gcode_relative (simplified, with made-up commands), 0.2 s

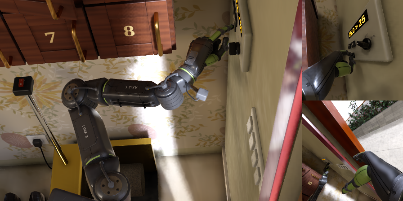R 311 -105 1444, -16 95 -27, 98 17 4, 96, tips 15 -12 123, 21 106 124, 4 106 125, -13 107 122, -28 104 102. L 385 577 1288, 77 42 -47, -11 -64 -76, 0, tips 33 -78 94, 28 -109 121, 5 -40 64, -10 -37 59, -22 -37 54. Camera 244 -309 2412, -6 55 -83, 99 -5 -10

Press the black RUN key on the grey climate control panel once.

T1 G91 G1 X2.8 Y0.8 Z-0.5
T2 G91 G1 X-15.8 Y-4.3 Z1.8
T2 M100 (index) 0.6 -1.0 0.0
